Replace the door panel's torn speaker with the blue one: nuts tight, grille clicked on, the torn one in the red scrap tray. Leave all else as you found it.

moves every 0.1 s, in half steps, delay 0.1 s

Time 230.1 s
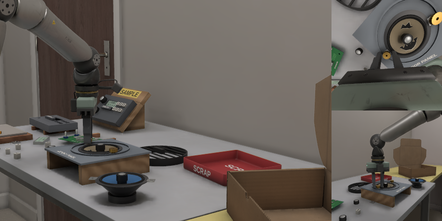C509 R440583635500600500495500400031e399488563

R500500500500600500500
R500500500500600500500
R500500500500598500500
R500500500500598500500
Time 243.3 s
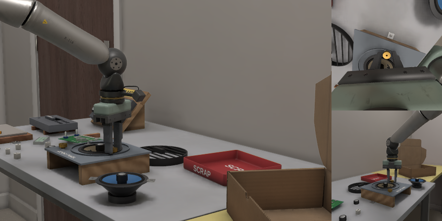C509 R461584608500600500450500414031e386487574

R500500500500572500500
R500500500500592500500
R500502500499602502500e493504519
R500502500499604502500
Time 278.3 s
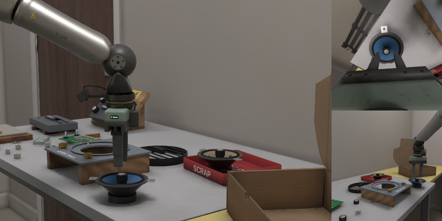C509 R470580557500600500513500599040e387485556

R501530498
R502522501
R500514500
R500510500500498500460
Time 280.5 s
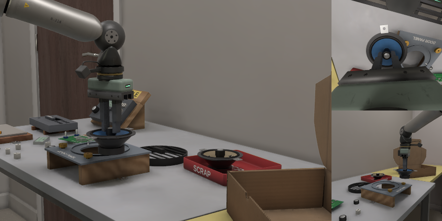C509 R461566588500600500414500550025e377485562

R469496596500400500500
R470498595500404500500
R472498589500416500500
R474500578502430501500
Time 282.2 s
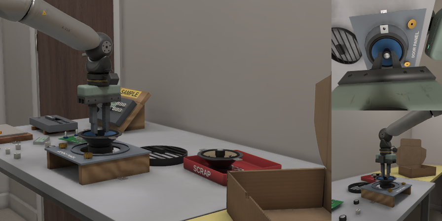C509 R451575621500600500420500440025e389486562

R498536499
R500524500
R500516500e518504495
R500510500
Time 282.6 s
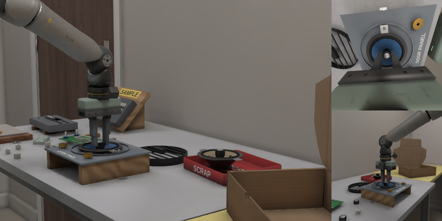C509 R451583621500600500420500440025e393486562

R501504498
hold
hold
R500502500500500500512
hold
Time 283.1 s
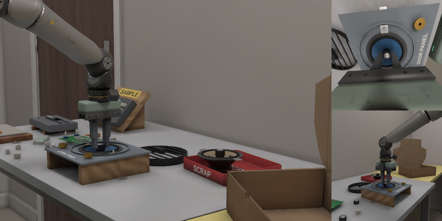C509 R451585621500600500420500440025e395487561

hold
hold
R498498499
R500486500
R499474497500496500500
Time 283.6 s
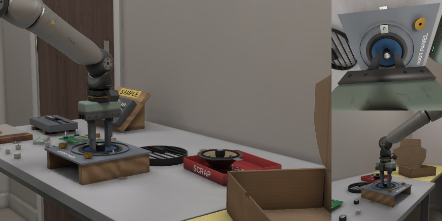C509 R451585621500600500420500440037e395487561

R497468479500482500497
R492472457500464500500
R488484440500436500500
R487496432500414500500
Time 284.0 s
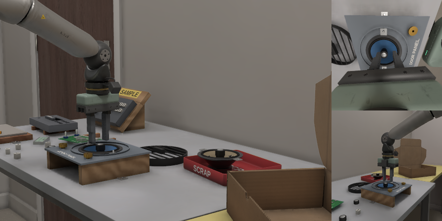C509 R450579617500600500429500429034e387485562

R487500428500404500500
R487500428500402500500
R490500441498420499500
R493500460498444499500
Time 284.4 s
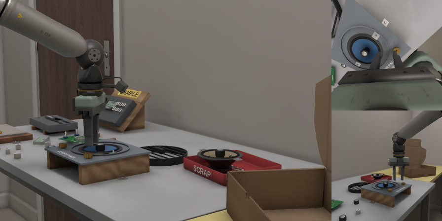C509 R447578601500600501490501400034e372485564

R496500476499470502500
R498500492499488502500
hold
hold
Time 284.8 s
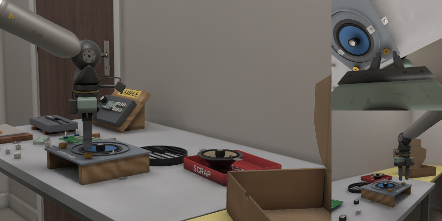C509 R446578595500600500517500401034e368485564

hold
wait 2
R501502498
hold
hold
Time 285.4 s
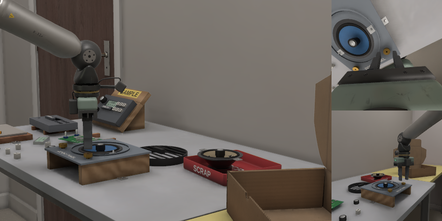C509 R446578595500600500517500402034e369485563

hold
R500510500
R499522502
R499524502
R500520500
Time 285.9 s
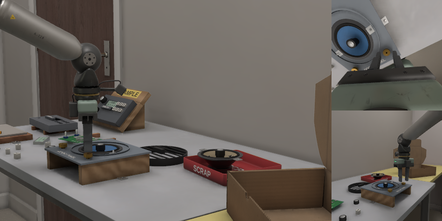C509 R446581595500600500517500402034e370485563

R501514498
R500510500
hold
hold
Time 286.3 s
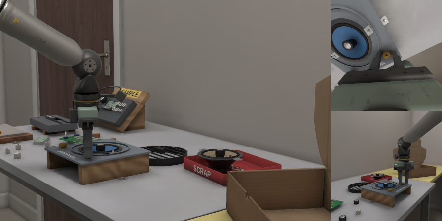C509 R446584595500600500517500402034e372485563

R500500500500500500466
hold
hold
hold
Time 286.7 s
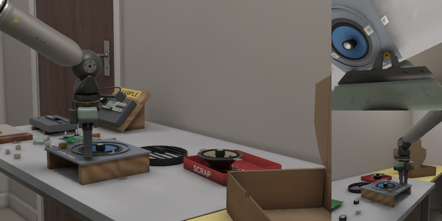C509 R446584595500600500517500402021e372485563

R502498501
R502484501500502500500
R505472503500504500500
R520472517501514498500
R540480533500524500500
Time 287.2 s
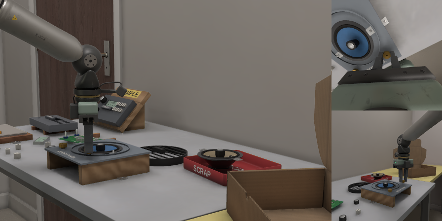C509 R447580596500600500515500401021e371485563

R558488547500528500500
R565498551500528500500
R546510539500520500500
R526516522501510498500
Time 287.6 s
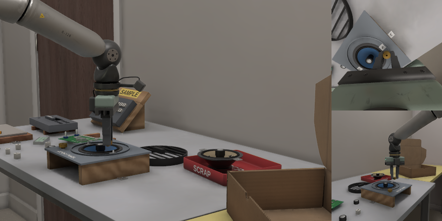C509 R459579606499600499494499400021e387485561

R509510508
hold
hold
hold
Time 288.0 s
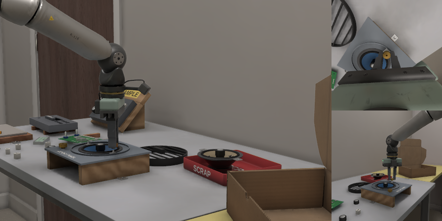C509 R461581608500600500492500400021e392486560

R500504500
R500508500
R500510500
R500508500
